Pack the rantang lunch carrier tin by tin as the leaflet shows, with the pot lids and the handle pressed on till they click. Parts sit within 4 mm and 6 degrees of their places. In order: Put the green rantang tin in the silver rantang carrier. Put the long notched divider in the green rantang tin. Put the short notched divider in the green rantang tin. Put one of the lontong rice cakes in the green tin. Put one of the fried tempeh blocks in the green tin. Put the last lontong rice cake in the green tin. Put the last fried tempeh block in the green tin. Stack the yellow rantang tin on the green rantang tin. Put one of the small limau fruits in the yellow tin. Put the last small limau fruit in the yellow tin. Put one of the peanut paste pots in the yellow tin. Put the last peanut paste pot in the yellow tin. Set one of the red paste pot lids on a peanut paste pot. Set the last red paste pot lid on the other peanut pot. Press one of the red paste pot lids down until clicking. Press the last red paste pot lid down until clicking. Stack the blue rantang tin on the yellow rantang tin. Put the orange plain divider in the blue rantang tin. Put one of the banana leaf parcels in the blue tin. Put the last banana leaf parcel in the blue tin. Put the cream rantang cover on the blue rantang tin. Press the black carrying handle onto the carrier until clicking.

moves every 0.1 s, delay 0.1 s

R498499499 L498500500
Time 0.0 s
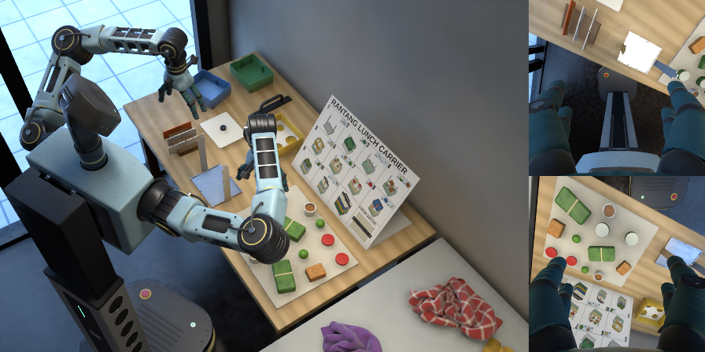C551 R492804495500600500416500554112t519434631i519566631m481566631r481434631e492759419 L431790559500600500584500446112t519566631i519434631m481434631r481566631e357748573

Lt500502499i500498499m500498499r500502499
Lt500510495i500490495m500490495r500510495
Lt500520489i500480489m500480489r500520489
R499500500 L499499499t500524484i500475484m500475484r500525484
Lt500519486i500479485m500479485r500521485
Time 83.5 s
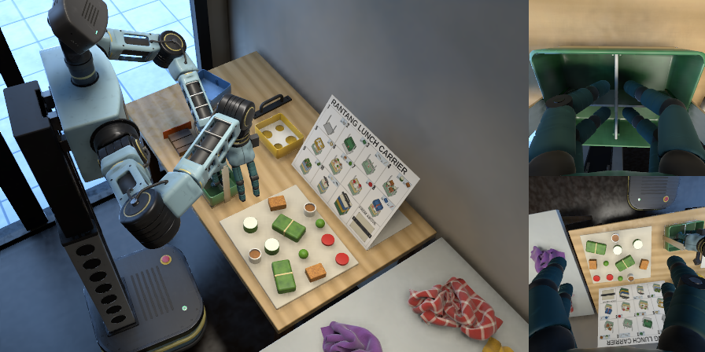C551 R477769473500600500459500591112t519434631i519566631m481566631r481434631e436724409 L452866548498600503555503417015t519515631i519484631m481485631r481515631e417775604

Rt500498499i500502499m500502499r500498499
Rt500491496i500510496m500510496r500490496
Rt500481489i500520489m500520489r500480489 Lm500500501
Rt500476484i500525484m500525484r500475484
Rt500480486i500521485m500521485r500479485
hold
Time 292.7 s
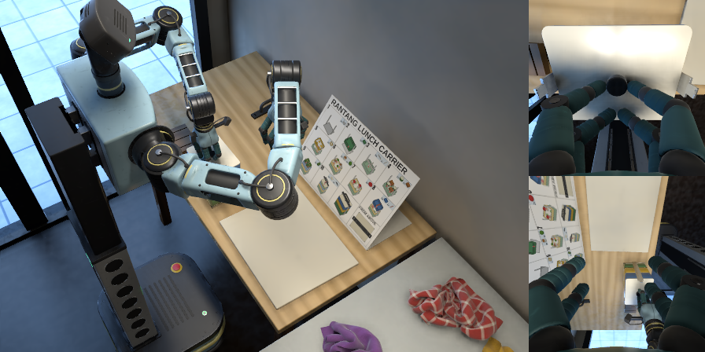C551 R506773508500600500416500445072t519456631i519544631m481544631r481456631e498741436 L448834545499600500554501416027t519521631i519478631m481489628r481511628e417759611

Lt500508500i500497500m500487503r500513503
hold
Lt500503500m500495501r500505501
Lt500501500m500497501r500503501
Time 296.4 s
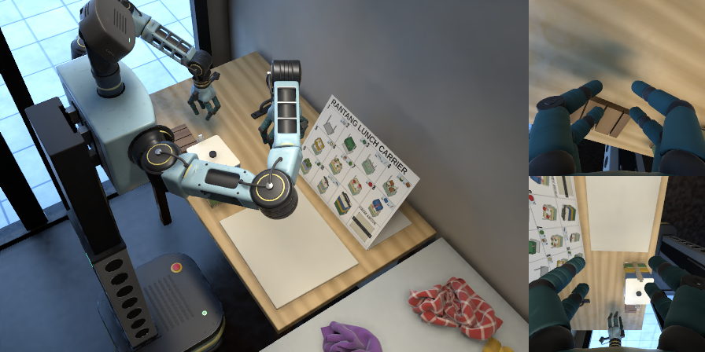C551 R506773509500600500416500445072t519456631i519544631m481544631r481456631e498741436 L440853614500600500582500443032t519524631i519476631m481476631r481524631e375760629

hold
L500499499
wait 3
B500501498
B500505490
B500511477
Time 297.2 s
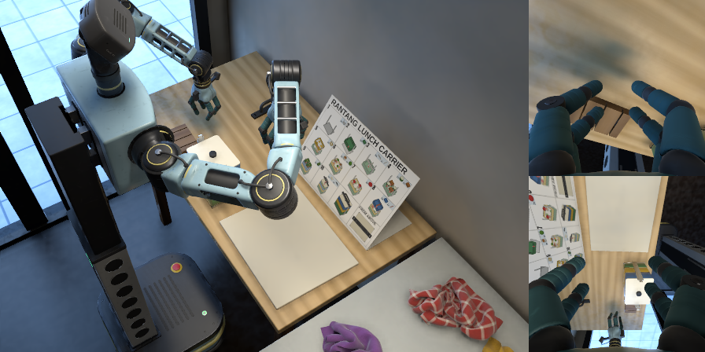C551 R506773508500600500416500446072t519456631i519544631m481544631r481456631e497741435 L441853614500600500582500442032t519524631i519476631m481476631r481524631e376760630

B500518462
B500525450
B500530439
B500534431
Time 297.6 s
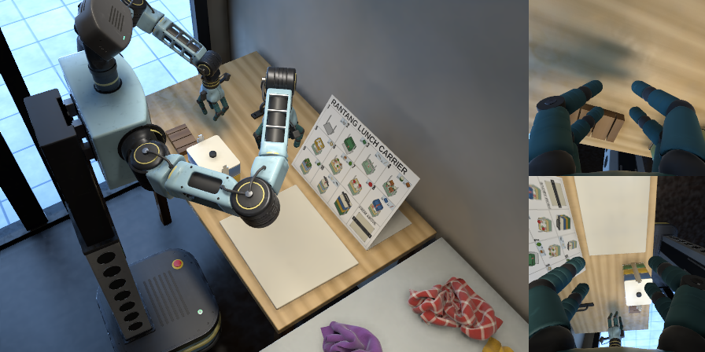C551 R501773500500600500409500458072t519456631i519544631m481544631r481456631e482741429 L451853614500600500573500432032t519524631i519476631m481476631r481524631e389760638

B501537425
B501538422
B501538421
B501537424
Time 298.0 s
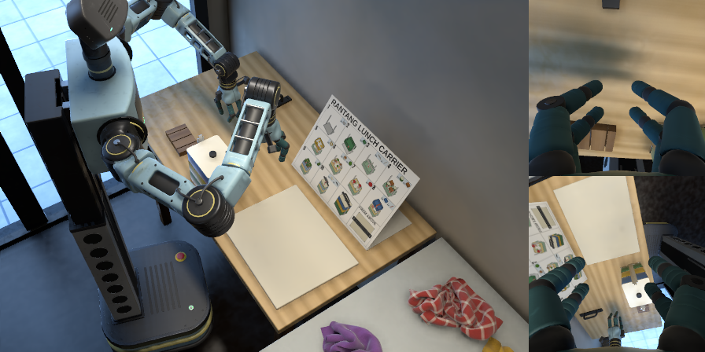C551 R490773489500600500402500479072t519456631i519544631m481544631r481456631e456741424 L466853611500600500556500417032t519524631i519476631m481476631r481524631e411760648

B501535429
B500531437
B500526447
B500520459
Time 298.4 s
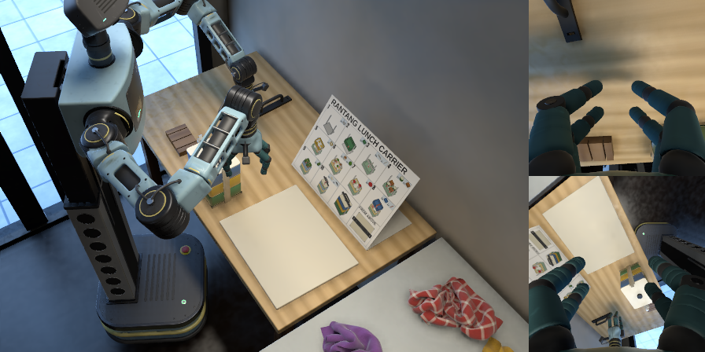C551 R479773482500600500400500497072t519456631i519544631m481544631r481456631e434741424 L478853607500600500540500408032t519524631i519476631m481476631r481524631e431760653

L499499498 B500513472
B500506486
hold
hold
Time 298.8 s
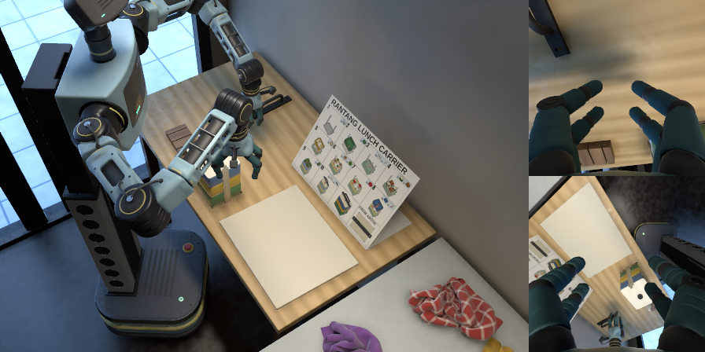C551 R476773480500600500400500502072t519456631i519544631m481544631r481456631e428741425 L482853604500600500535500406032t519524631i519476631m481476631r481524631e437760653

hold
hold
hold
L505500513500498500500
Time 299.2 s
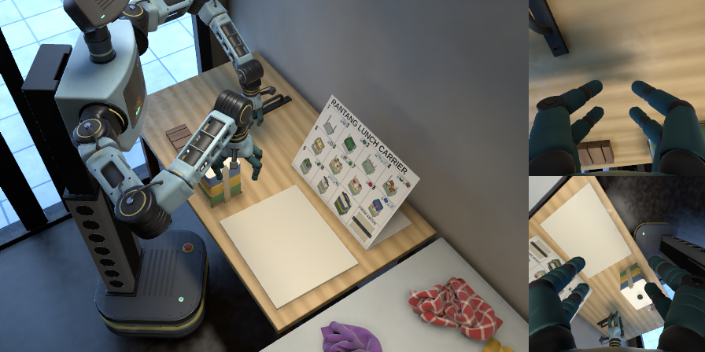C551 R476773480500600500400500502072t519456631i519544631m481544631r481456631e428741425 L482853604500600500535500406032t519524631i519476631m481476631r481524631e437760653

L512501526500495500500
L520501542500492500500
L525502551500491500500
L527502556500490499500
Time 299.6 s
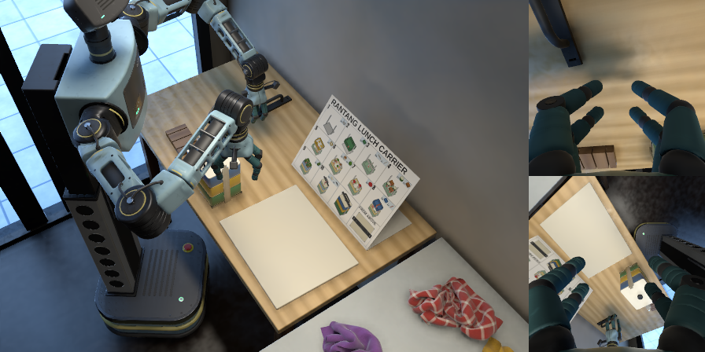C551 R476773480500600500400500502072t519456631i519544631m481544631r481456631e428741425 L487854616499600500542500409032t519524631i519476631m481476631r481524631e435760655

L528502557500490499500
L528502557500489499500
L527501556501490499500
L524502551501491499500
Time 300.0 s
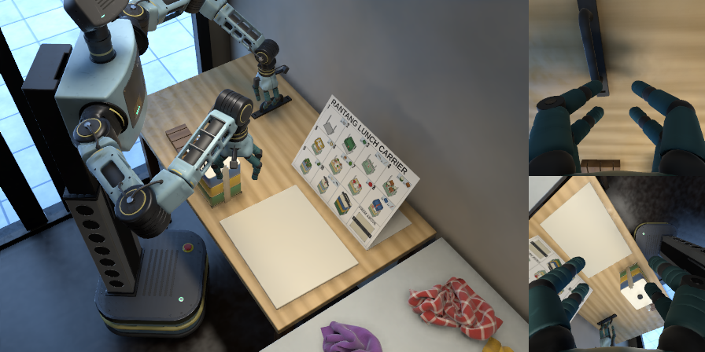C551 R476773480500600500400500502072t519456631i519544631m481544631r481456631e428741425 L497855635499600499553500415032t519524631i519476631m481476631r481524631e434761655

L520501543501492499500
L513501527
hold
L501499503
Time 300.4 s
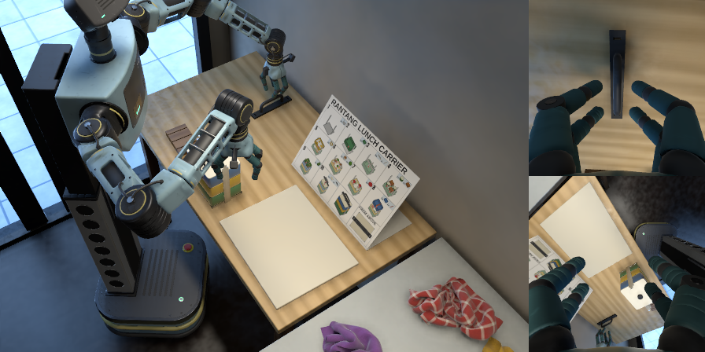C551 R476773480500600500400500502072t519456631i519544631m481544631r481456631e428741425 L503856647500600499559500419032t519524631i519476631m481476631r481524631e436762653

hold
hold
L499507499
L500515499
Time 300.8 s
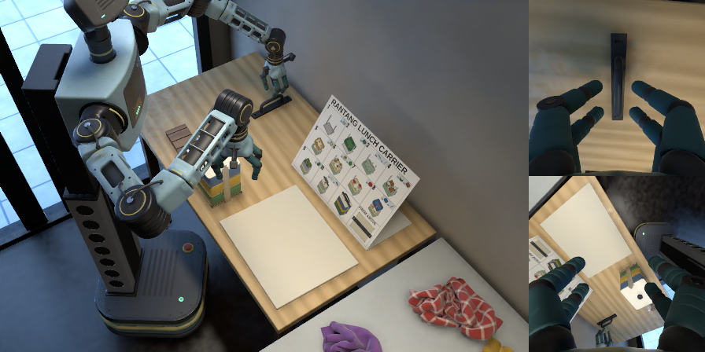C551 R476773480500600500400500502072t519456631i519544631m481544631r481456631e428741425 L503856647500600500559500419032t519524631i519476631m481476631r481524631e436763653

L500521498
L499521499
L499518499
L498514500
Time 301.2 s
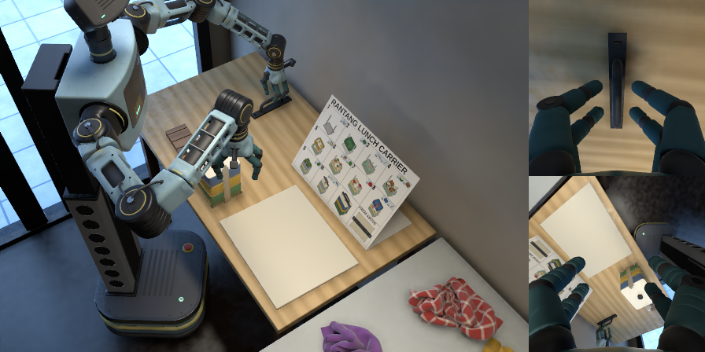C551 R476773480500600500400500502072t519456631i519544631m481544631r481456631e428741425 L503863647500600500559500419032t519524631i519476631m481476631r481524631e438766650

L499508499
hold
hold
hold
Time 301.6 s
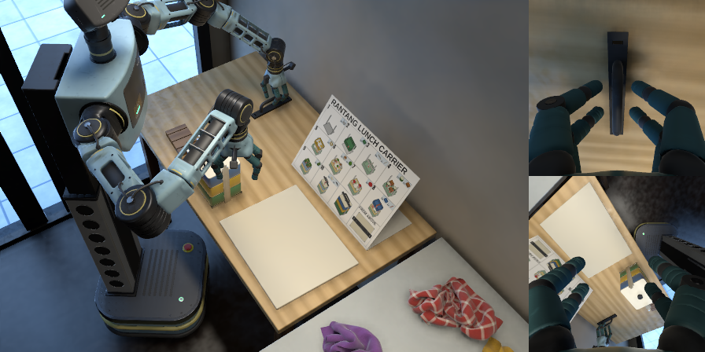C551 R476773480500600500400500502072t519456631i519544631m481544631r481456631e428741425 L503865646500600500559500419032t519524631i519476631m481476631r481524631e439768649

Lt500495500i500505500m500505500r500495500
hold
Lt500495500i500505500m500505500r500495500
Lt500495500i500505500m500505500r500495500
Lt500495500i500505500m500505500r500495500
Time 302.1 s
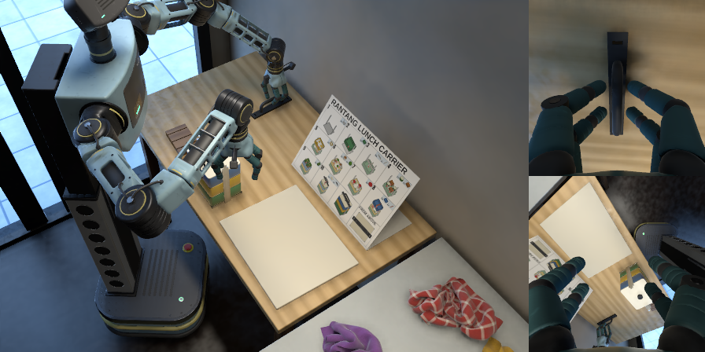C551 R476773480500600500400500502072t519456631i519544631m481544631r481456631e428741425 L503865646500600500559500419021t519519631i519481631m481481631r481519631e439768649

Lt500495500i500505500m500505500r500495500
Lt500495500i500505500m500505500r500495500
Lt500495500i500505500m500505500r500495500
Lt500495500i500505500m500505500r500495500
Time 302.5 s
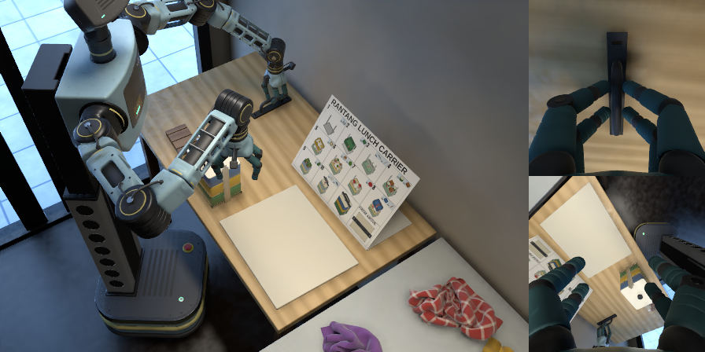C551 R476773480500600500400500502072t519456631i519544631m481544631r481456631e428741425 L503865646500600500559500419010t519513631i519486631m481486631r481513631e439768649

Lt500499499i500502499m500502499r500498499
Lt500494497i500509496m500509496r500491496
Lt500489495i500517492m500517492r500483492
L499498500t500486494i500521490m500521490r500479490
L498486498500501500500r500480490
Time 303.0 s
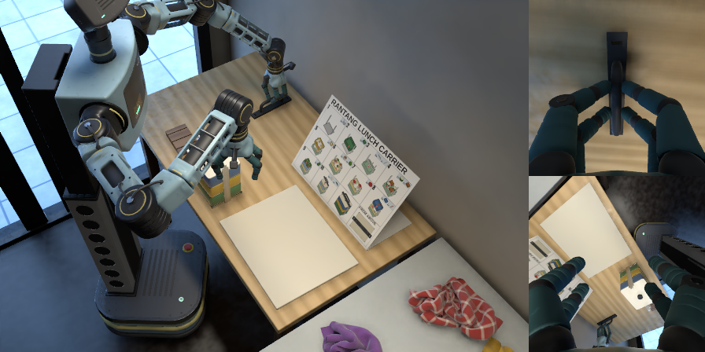C551 R476773480500600500400500502072t519456631i519544631m481544631r481456631e428741425 L503865646500600500559500419008t519511631i519487631m481488631r481512631e439768649

L496473495500502500500e496482510
L491460484500507500500
L485454472500512500500
L480454460500518500500
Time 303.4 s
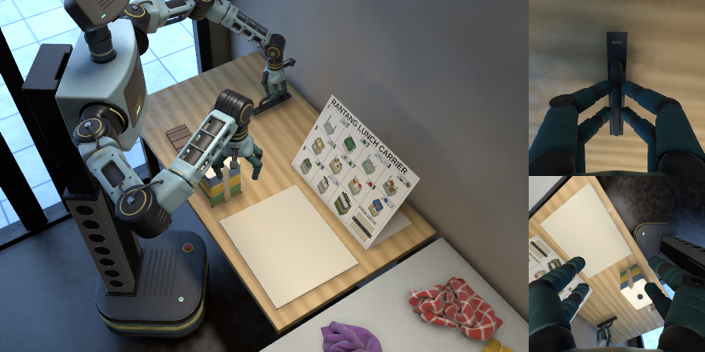C551 R476773480500600500400500502072t519456631i519544631m481544631r481456631e428741425 L502857644500600500555500416007t519511631i519488631m481488631r481511631e435760654

L476457454500521500500
L474462449500523501500
L473465447499524501500
L473467446499525501500
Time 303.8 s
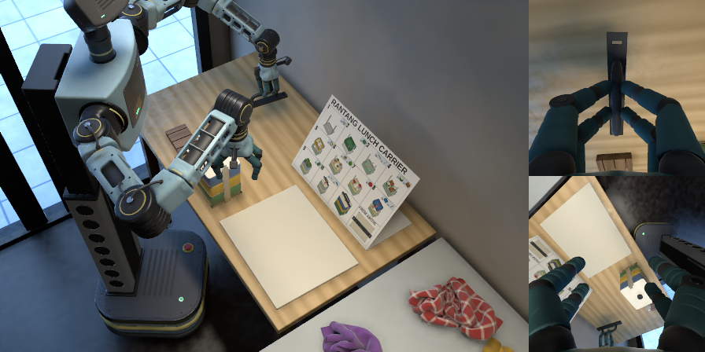C551 R476773480500600500400500502072t519456631i519544631m481544631r481456631e428741425 L494842628501600501533500406007t519511631i519488631m481488631r481511631e430755658

L472468445499525501500
L472469445500525501500
L472470444500526501500
L472471444500526501500e516492490
